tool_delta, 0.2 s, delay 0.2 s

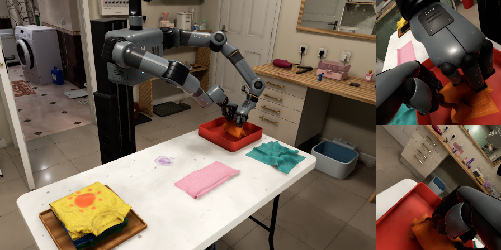R 253 648 1449, 16 99 1, 71 -12 69, 0, tips 17 45 121, 25 59 124, 6 56 124, -14 42 57. L 310 646 1392, 6 99 12, 72 -13 68, 0, tips 18 -44 120, 25 -60 124, 6 -59 123, -14 -43 56. Base. Camera 735, 2 43 90, 100 -4 0

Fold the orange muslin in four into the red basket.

R503480518493500500501t501512495i499490496m500494497r500500500 L500481518493499500500t501490496i499508497m500507497r500500500 B500500500
